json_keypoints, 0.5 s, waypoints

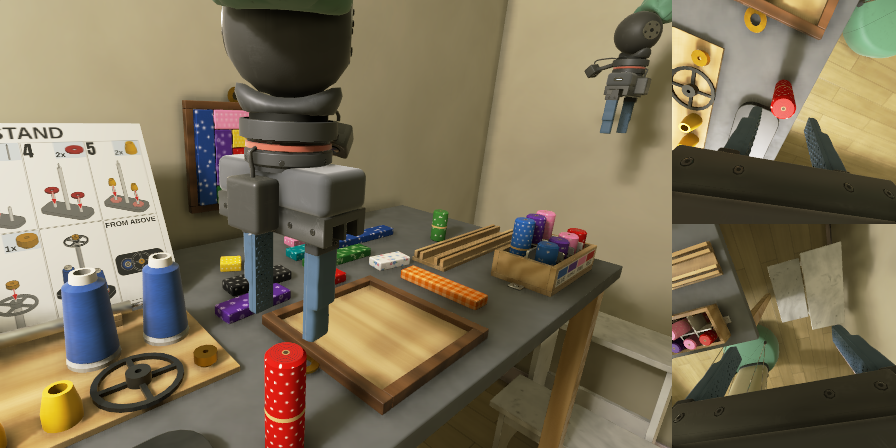R 545 -454 289, 0 0 -100, 0 -100 0, 110. L 477 527 152, 0 0 -100, -98 -19 0, 52. Base. Camera 232 692 317, 72 -63 -29, -65 -76 5
{"right": {"points": [545.2, -454.1, 408.5, 545.1, -389.0, 288.6, 545.0, -519.0, 288.5]}, "left": {"points": [476.8, 527.0, 272.3, 441.1, 520.2, 152.4, 512.3, 533.8, 152.3]}, "base": [0.0, 0.0, 0.000]}

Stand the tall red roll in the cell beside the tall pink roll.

{"right": {"points": [545.6, -454.1, 408.3, 545.5, -389.0, 288.4, 545.4, -519.0, 288.3]}, "left": {"points": [477.6, 526.5, 217.3, 442.0, 519.7, 97.3, 513.2, 533.3, 97.3]}, "base": [0.1, 0.0, -0.001]}
